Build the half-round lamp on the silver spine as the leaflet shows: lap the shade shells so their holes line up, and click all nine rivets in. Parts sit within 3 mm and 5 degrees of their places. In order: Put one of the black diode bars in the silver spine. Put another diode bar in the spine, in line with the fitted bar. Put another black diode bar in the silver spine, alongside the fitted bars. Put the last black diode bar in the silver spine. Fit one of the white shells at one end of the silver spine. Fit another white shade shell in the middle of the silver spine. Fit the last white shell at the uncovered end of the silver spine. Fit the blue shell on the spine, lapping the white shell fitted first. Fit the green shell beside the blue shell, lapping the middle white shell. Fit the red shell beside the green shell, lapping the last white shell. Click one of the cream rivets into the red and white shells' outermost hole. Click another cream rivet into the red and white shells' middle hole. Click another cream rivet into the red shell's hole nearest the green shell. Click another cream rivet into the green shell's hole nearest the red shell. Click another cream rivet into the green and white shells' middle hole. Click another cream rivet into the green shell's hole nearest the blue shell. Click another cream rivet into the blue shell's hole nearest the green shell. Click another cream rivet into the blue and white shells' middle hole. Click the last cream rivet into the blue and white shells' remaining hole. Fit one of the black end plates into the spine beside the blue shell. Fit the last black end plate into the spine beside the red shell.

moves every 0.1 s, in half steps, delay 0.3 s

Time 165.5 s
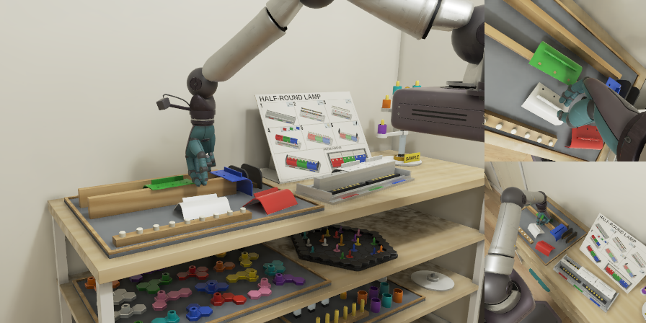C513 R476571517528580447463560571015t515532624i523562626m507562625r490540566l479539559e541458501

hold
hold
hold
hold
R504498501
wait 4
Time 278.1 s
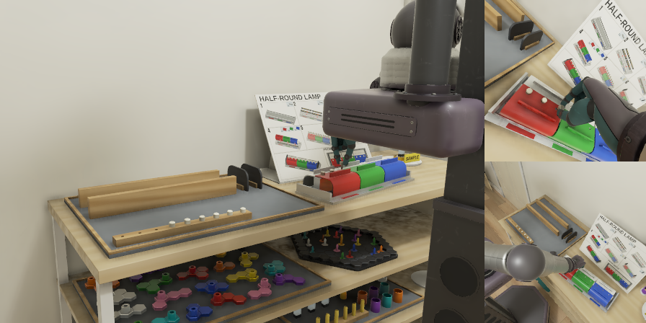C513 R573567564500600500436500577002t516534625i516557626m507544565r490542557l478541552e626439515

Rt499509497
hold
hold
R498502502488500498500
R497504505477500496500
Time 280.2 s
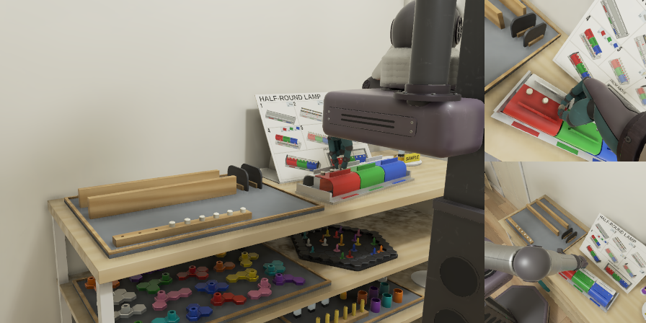C513 R573570565503598482436516576001t515535624i516558626m507544565r490542557l478541552e625443518

hold
hold
hold
hold
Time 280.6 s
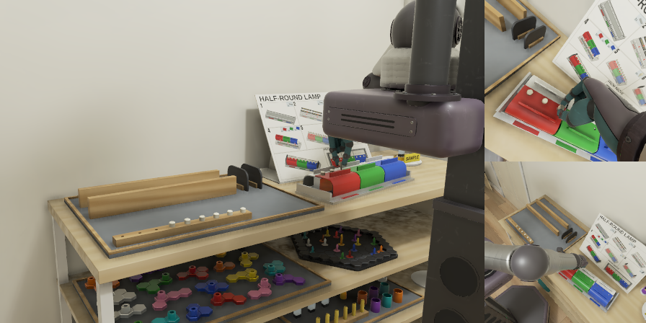C513 R573568564503598482436516575002t516534624i516557626m507544565r490542557l478541552e626441516

hold
hold
Rt499508498
hold
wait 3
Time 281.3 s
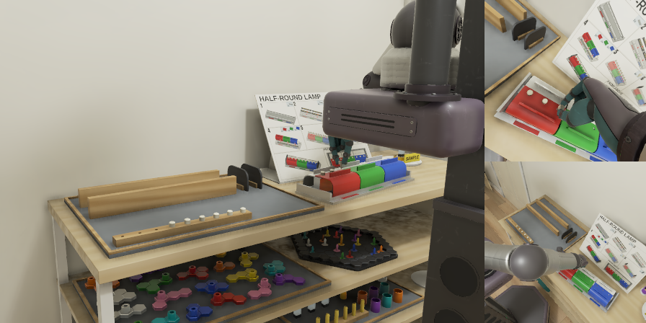C513 R573567564503598482436516575002t516534624i516557626m507544565r490542557l478541552e626441516

hold
R498502498494498491500
R496504501487498480500
R494506501484498474500
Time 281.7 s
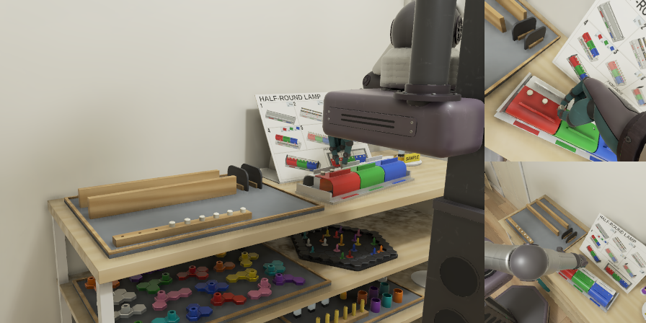C513 R573567564503598482436516575002t515534625i516557626m507544565r490542557l478541552e626441516

R494504503484498474500
R496508501489498482500
R500510500
R500514498
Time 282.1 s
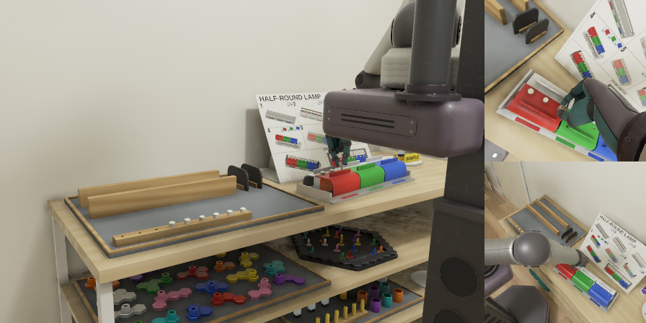C513 R572568564512596475438527573002t515534625i516557626m507544565r490542557l478541552e617438519

R500516498500500498500
R502514498
R502512498
Rt503508498
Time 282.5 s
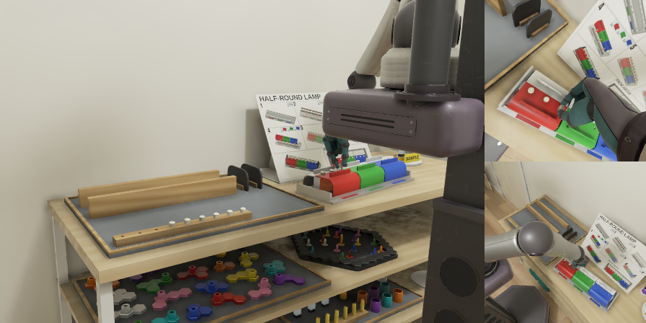C513 R572570564518594471439534572002t514534624i516557626m507544565r490542557l478541552e609437523

hold
hold
R499494496
R501486496
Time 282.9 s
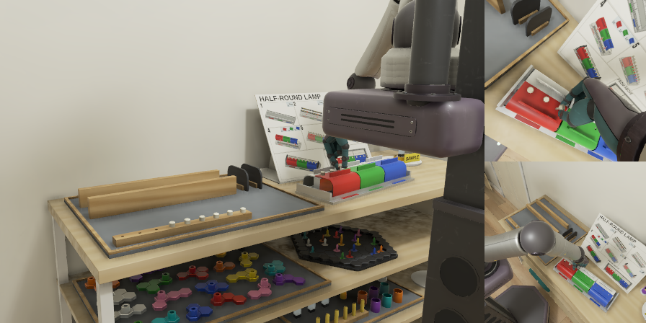C513 R572571565519594471439534572001t514534624i516556626m507544565r490542557l478541552e609438523

R499478496
R500476498t503507498i501494497
R500480498t501506499i500496499m500500501r500500501l500500501
Rm500500502r500500502
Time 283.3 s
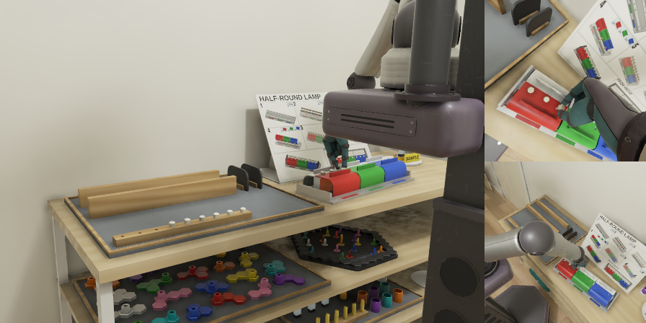C513 R572569564519594471439534572002t515534625i516556626m507544565r490542557l478541552e609437522

Rl501500502
Ri501494498m500499502r500499502
hold
hold
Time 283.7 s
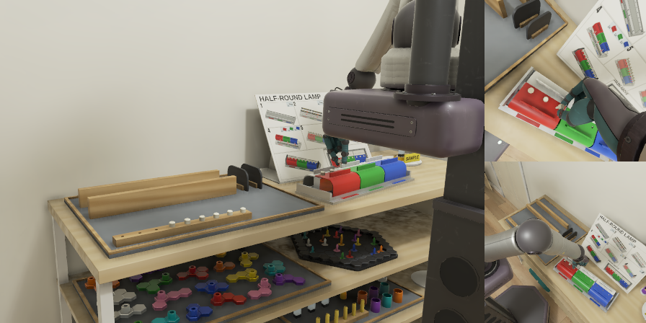C513 R572567564519594471439534572002t516534625i516558626m507544566r490542559l478541553e609435521

hold
hold
hold
R502504498502500500500
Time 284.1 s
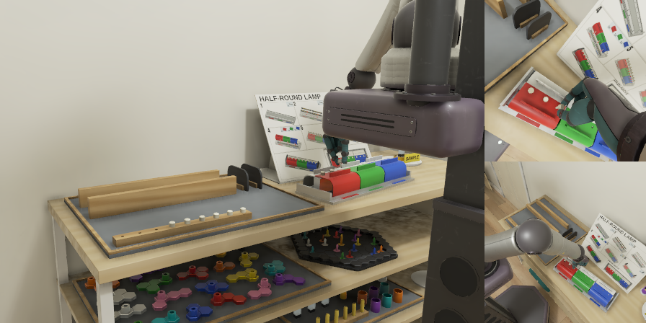C513 R572567564519594471439534572001t516534625i516557626m507544568r490541560l479541554e609435521

R504508497504500497500
R503514495
R501514496
R500516498
R500516498
R502512498
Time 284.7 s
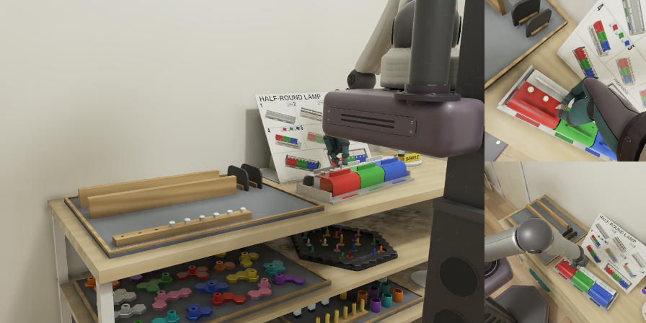C513 R573569564519594473440533572001t516534625i516557626m507544568r490541560l479541554e608436522

R502508498
Rt499503499i500497499l500499500
hold
Rt499503501i500499501m499500507r500499506l500498505
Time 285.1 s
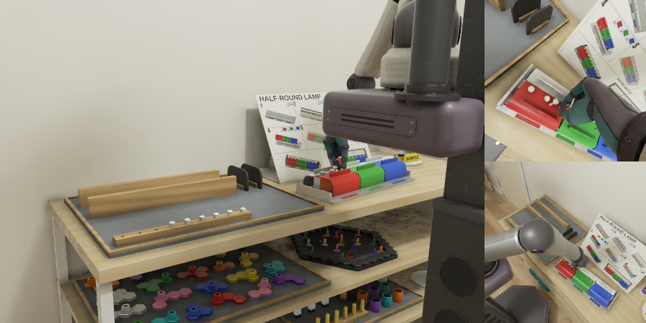C513 R573571564520594473440534572000t516539624i517552625m507544568r490541560l479541554e607437523

Ri500499501
Rt500504500
R500498498t500502499i500501500
R500496498t500498499i499505500
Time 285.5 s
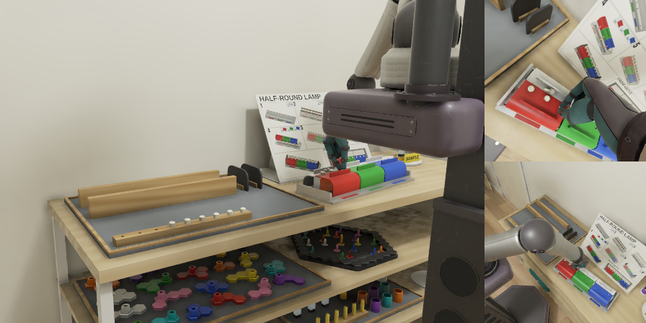C513 R573571564520594473440533572000t515539625i517551625m506543573r490540565l479539558e607437523

R500492498t500492499i499511500
R500488498t500488499i499514500
R502486498t500490500i499512500
Ri499507500
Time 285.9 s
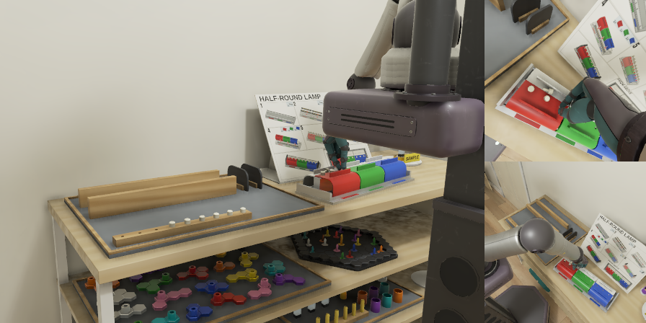C513 R573571564520594473440533572000t515537624i516555625m506544575r490540566l479539559e607437523

hold
R500498498i499503500
hold
hold
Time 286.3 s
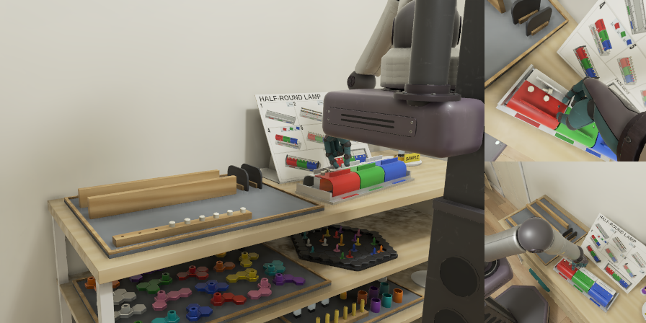C513 R573569564520594473440533572012t515527624i515566625m506544575r490540566l479539559e608436522

Ri499502501
hold
hold
hold
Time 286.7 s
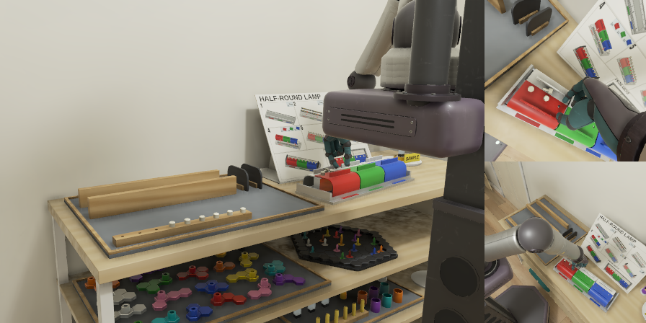C513 R573569564520594473440533572013t515527624i515566625m506544575r490540566l479539559e608436522

Ri500502500
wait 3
R497482496500492502500t500497500i499505500
R495468495503482504500i499506500
R491468493503466508500t500498500
R488478490506452509500i500501500
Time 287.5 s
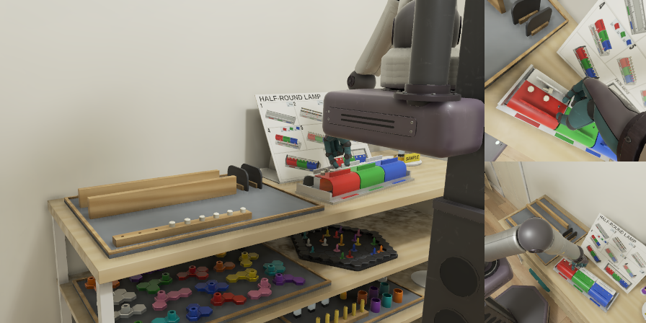C513 R573569564520594473439533572013t515527624i515567625m506544575r490540566l479539559e608436522

R486488490506440513500i500498500
R486494488508434513500
R484496490509432515500i500498500
R484496488509432515500
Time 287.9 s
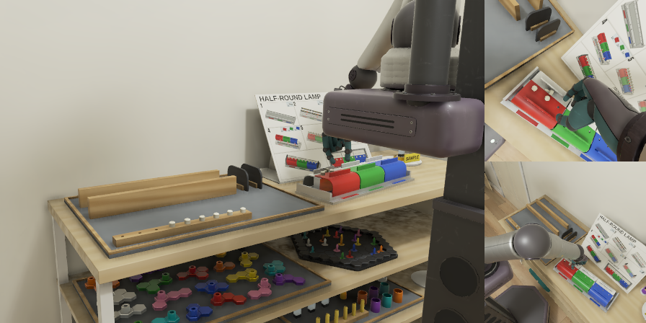C513 R572565564521595477428530563018t515524624i515572625m506544575r490540566l479539559e615437519

R484496490507432515500
R486498488507432515500
R484498488503430518500
R484498490501430518500
